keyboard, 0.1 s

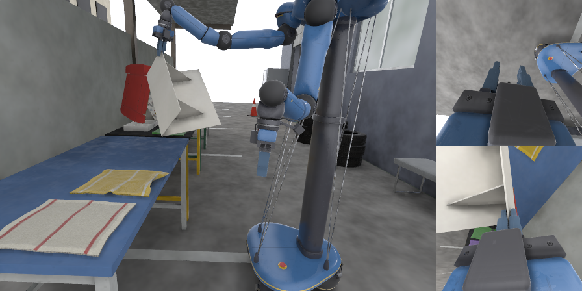R -300 -136 1273, -19 98 0, -78 -15 -61, 7. L 138 246 651, -7 99 -7, 21 9 97, 40. Base. Camera 1232, 1 26 97, 100 -3 0

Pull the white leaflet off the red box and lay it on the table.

R> x7
